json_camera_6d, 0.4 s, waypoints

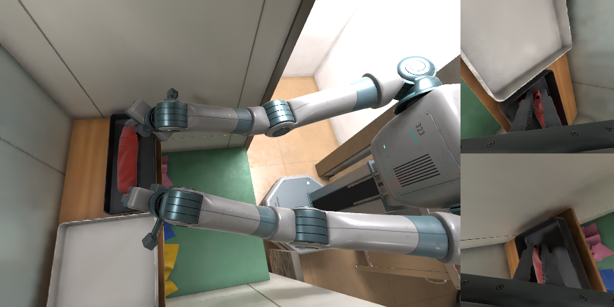R -322 -91 747, -69 1 73, 59 59 55, 18. L -288 134 650, -73 9 68, -66 -37 -66, 18. Base. Camera 1850, 12 -40 -91
{"right": {"position": [-0.322, -0.091, 0.747], "rotation": [0.425, -0.807, 0.409, 0.588, 0.590, 0.553], "gripper": 0.018}, "left": {"position": [-0.288, 0.134, 0.650], "rotation": [-0.199, 0.923, -0.329, -0.655, -0.375, -0.656], "gripper": 0.018}, "base": [0.000, 0.000, 0.000]}

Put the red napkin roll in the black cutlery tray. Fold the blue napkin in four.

{"right": {"position": [-0.256, -0.102, 0.696], "rotation": [0.411, -0.813, 0.413, 0.538, 0.581, 0.610], "gripper": 0.022}, "left": {"position": [-0.220, 0.125, 0.599], "rotation": [-0.185, 0.926, -0.328, -0.599, -0.371, -0.710], "gripper": 0.021}, "base": [0.000, 0.000, 0.000]}
